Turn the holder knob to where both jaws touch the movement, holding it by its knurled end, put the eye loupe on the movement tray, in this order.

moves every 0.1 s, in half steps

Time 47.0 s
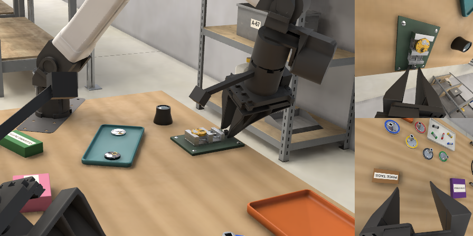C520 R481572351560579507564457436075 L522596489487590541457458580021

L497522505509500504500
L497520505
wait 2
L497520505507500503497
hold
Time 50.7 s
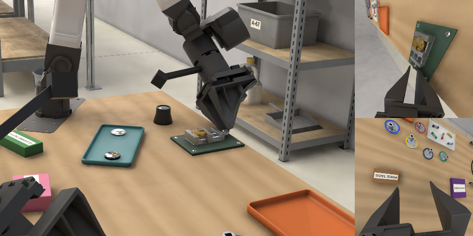C520 R481572351560579507564457436075 L523596487545561435467579551018

L466500533553498532500
L458506537579498549500
L455512538597498562500
L455516534607500567500
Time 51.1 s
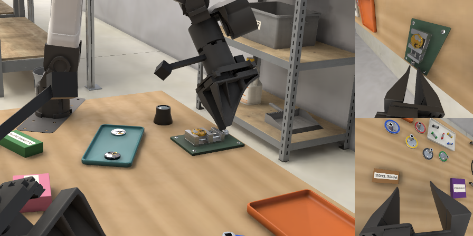C520 R481572351560579507564457436075 L522594489535580452457560568018

L458510533608498565500
L461510535603496563500
L461506535597496558500
L464500534590496552500
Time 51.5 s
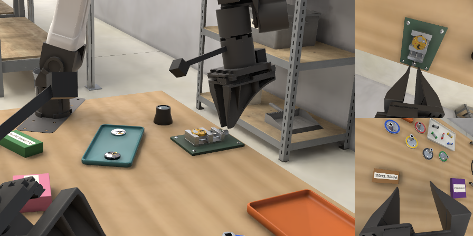C520 R481572351560579507564457436075 L522594488514599491451515586018

L469496527582498546500
L474494523576498541503
L479492521570498538500
L485492517562500532500
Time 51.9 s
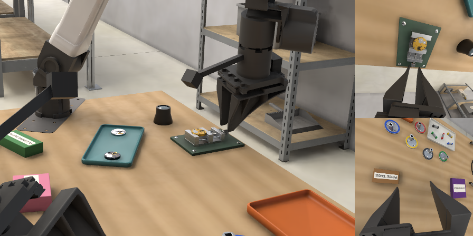C520 R481572351560579507564457436075 L522593488496597523453478585021

L494498513550500524500
L496508509536500517500
L496520509525500512500
L494526508
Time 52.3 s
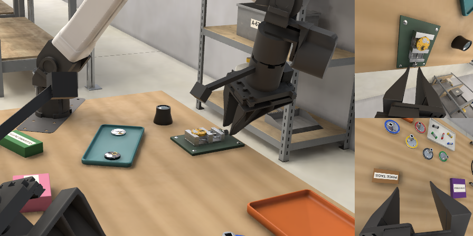C520 R481572351560579507564457436075 L523594488488591540456459580021

L495524506
L496518503507500503500
hold
hold
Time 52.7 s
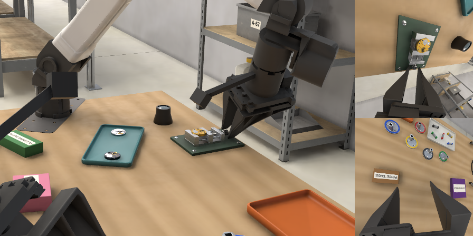C520 R481572351560579507564457436075 L522596489487590542457457579021

L497512501504500502497
hold
L497512501504500502497
hold
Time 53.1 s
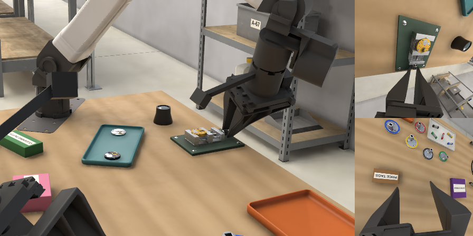C520 R481572351560579507564457436075 L522596489487590542457457579015

L497512501504500502497
hold
L497512501504500502497
hold
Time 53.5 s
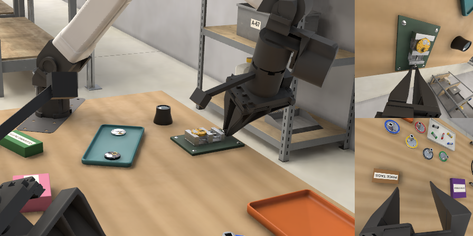C520 R481572351560579507564457436075 L522595489487590542457456579009

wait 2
L504510495495500497500
L513506486479502488496
L520502481461502479500
L523502476447504472500
